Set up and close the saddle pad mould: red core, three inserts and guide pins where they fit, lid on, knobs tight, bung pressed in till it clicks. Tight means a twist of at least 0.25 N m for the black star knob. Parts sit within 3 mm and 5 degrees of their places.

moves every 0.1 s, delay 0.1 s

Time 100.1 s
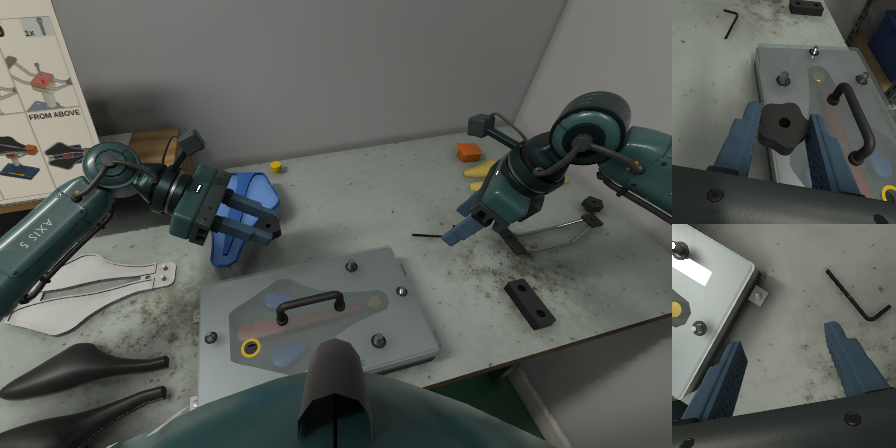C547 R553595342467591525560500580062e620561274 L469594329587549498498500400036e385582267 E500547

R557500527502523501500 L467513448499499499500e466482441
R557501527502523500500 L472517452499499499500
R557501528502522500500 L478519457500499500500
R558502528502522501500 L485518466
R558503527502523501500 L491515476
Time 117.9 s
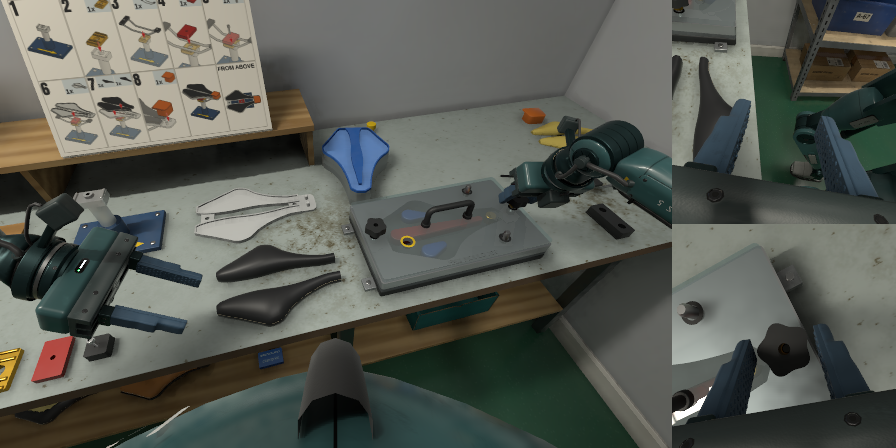C547 R590609372500587550600500500047e618565275 L455590301587549500502496400053e366557239 E500547

R500479500498489495500 L524495502481487507500
R501481500496479490505 L529494502477483509500
R501488500495473486500 L531495504475480510500
R499494500495469485500 L531496505474478510500
R499497500494467485500 L531496506474477510500
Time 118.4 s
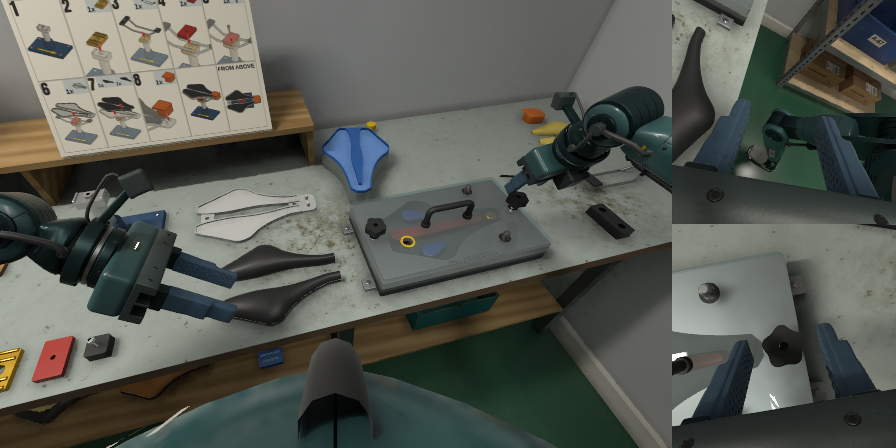C547 R590601372499590543591483538052e618561278 L470588303577563503535461415053e371567254 E500547

R500498500494465485500 L531497508474474510500
R500499500494462485500 L531498510473472510500
R500499499494460485500 L532499512473470511500
R500498500494457485500 L533500514472467512500
R500500500494455486500 L532501517473464512500
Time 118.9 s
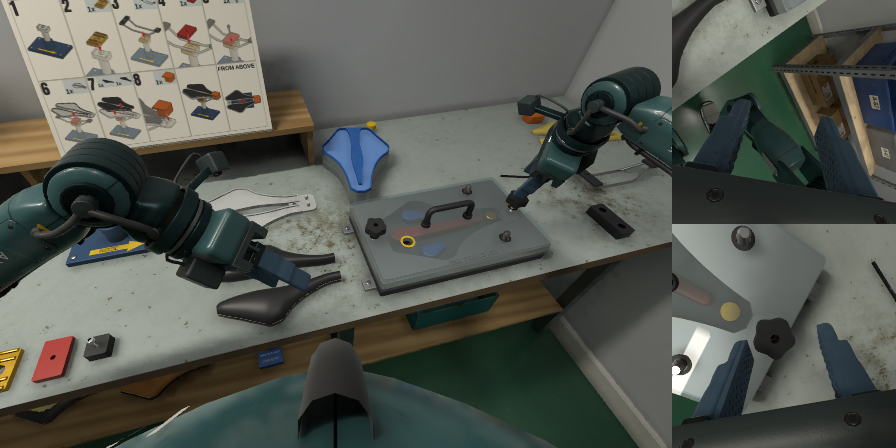C547 R589600371498595531536471589052e615557284 L487587309561579504577442472053e391576283 E500547

R500501499494455487500 L530501520475462512500
R500502499494455488500 L528501523478461511500
R500502500493454490500 L526502526480460511500
R500503500493454491500 L524503528482459511500e548493525
R499504499494453492500 L522504530484458511500e547489522
